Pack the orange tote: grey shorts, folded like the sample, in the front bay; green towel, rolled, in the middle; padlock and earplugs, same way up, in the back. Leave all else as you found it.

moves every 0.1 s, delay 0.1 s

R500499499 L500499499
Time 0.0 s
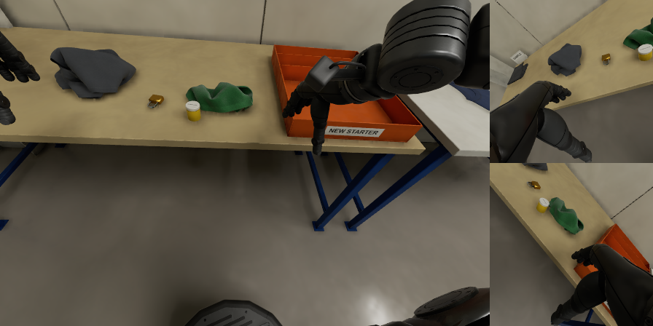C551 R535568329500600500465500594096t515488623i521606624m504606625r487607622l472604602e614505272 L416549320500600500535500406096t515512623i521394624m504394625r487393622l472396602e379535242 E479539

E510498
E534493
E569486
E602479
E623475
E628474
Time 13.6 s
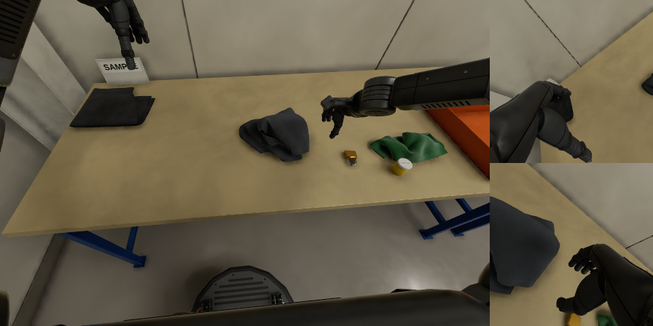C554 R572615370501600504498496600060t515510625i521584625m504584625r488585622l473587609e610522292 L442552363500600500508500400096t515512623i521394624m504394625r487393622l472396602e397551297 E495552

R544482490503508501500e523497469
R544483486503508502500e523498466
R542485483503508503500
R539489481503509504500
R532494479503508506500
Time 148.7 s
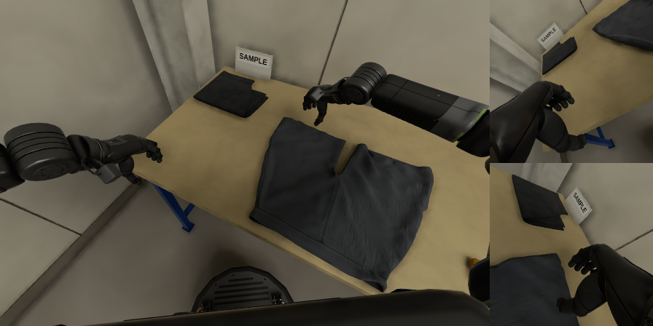C554 R557613383498600509474491596060t515509624i521584626m504585625r488584622l472587610e616561291 L437609324503600504458505409060t515491624i521416625m504416625r488416621l473413609e365553251 E495552

B504501518
hold
hold
hold
hold
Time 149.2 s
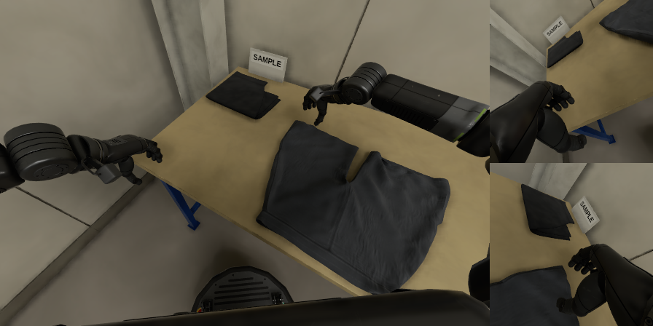C554 R557613383498600509474491596060t515509624i521584626m504585625r488584622l472587610e615561294 L436609324503600505458505409060t515491624i521416625m504416625r488416621l473413609e364553250 E495552

hold
hold
hold
hold
E492501
E470504
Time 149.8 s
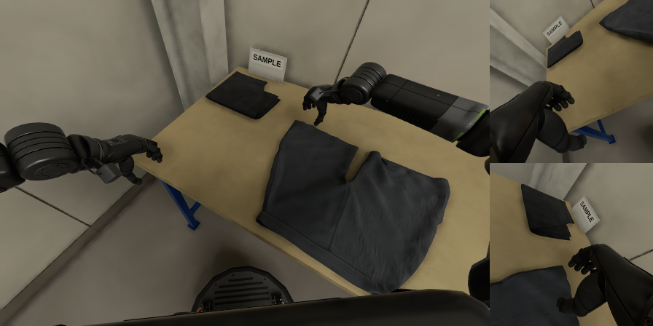C554 R557613383498600509474491596060t515509624i521584626m504585625r488584622l472587610e615561294 L436609324502600504458505409060t515491624i521416625m504416625r488416621l473413609e364553250 E495552

E439509
E413513
E405514
E421511
hold
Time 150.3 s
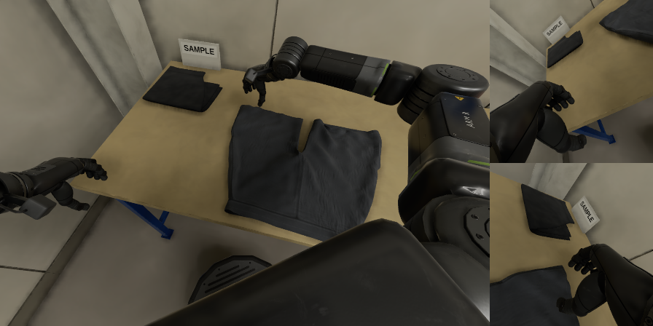C557 R501612394495600508443491581060t515509624i521584626m504585625r488584622l472587610e586560331 L408608298501600505492505400060t515491624i521416625m504416625r488416621l473413609e366552203 E475555

hold
hold
hold
hold
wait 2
Rt500502500r500499500l500498500 L504499500500503500500t500498500i500501500r500502500l500502500
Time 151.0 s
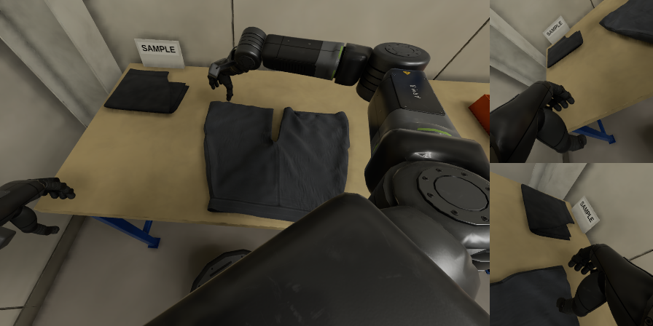C558 R482612394494600507433491574060t515509624i521584626m504585625r488584622l472587610e574560340 L401608287500600505504505400060t515491624i521416625m504416625r488416621l473413609e370552188 E468556

R500500501t500507500i500498500m500498500 L508500501501506500500t500493500i500503500m500501500
R500501502500499500500t500502500l500500499 L513500502501509500500t500498500i500502500m500502500
R500502502499498500500t500505500i500498500l500500499 L517501503501512500500t500496500i500502500
R500502503499498499500t500498500 L521502504501514500500t500502500i500499500
R499502504499498499500l500499500 L524503505501516500500
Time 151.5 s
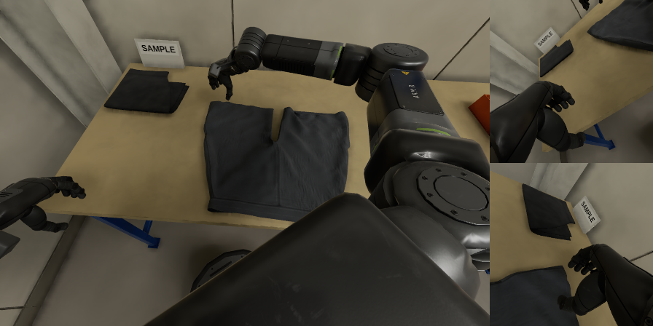C558 R482613394494600506432492573054t515514624i521582626m504583625r488583622l472585609e573560341 L407609288501600506489506401054t515486624i521418626m504417625r488417621l473415609e370553190 E468556

R499503505500498499500 L526504505501516500500
R498503504500497500500 L527505505501516500500
R499504505499497500500 L528506505501516499500
R498504505499497499500 L529505506501516499500
R498505506499497499500 L530506507500516500500i500501500
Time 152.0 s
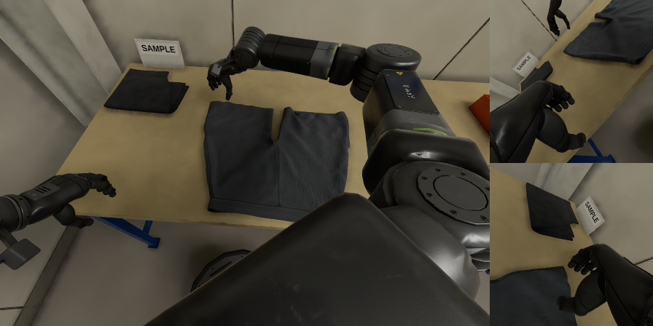C558 R481615397495600504429493570056t515512624i521582626m504583625r488583622l472585609e571561341 L420611291503600507462508408056t515488624i521417625m504418625r488417621l473415609e369554198 E468556

R497505505500497499500 L531506507500516500500e499501529
R497505506500497500500 L533507507501517500500
R496506506499497499500 L533506507501516500500
R496506506499497499500 L534507507501516499500
R496505506500496499500 L534508508501516499500
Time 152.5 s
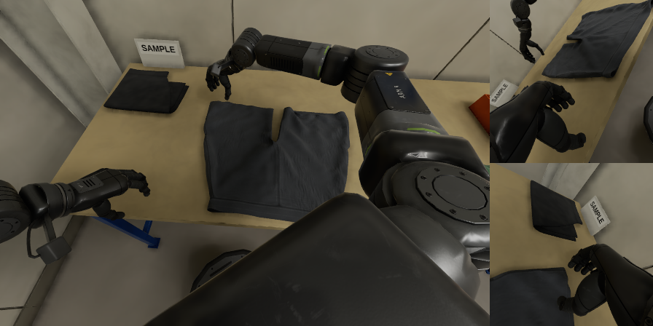C558 R479618400497600503425496566056t515512624i521582626m504583625r488583622l472585609e566562342 L436615294505600506437508423056t515488624i521418626m504418625r488417621l473415609e369556212 E468556

R496506507500496500500 L535509508500516500500
R495506507499496500500 L536509508500516500500
R494507508499496499500 L537509508500516500500e512505540
R492507508500496499500 L540510509501516500500e515506542
R491508509500496499500 L541512509501515500500e519509542
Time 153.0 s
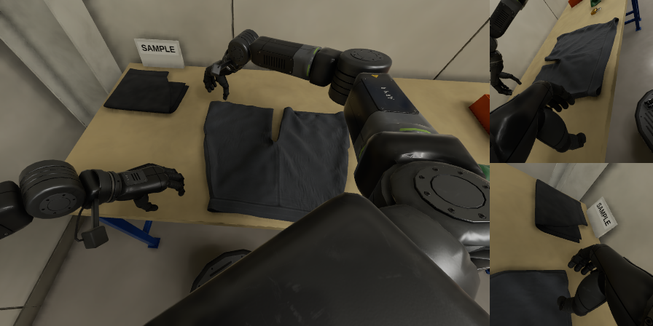C558 R477622404498600501420498560056t515512624i521582626m504583625r488583622l472585609e560564343 L455620299507600505418508444056t515488624i521418626m504418625r488417621l473415609e373560231 E468556

R490509509499496499500 L541513510500515499500e521512540
R490508508499496499500 L538512509500513499500
R490508507500496499500 L535511508500512500500
R492504506500497499500 L528508506500509500500
R494503503500497499500 L520505503501507500500
